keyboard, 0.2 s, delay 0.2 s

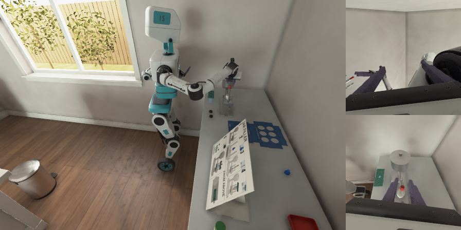R 425 554 1139, 28 71 65, 92 0 -39, 36. L 71 495 1466, 39 -77 -50, -76 -58 29, 128. Base. Camera 823, -3 60 80, 100 6 0

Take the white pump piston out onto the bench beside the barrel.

R> f14
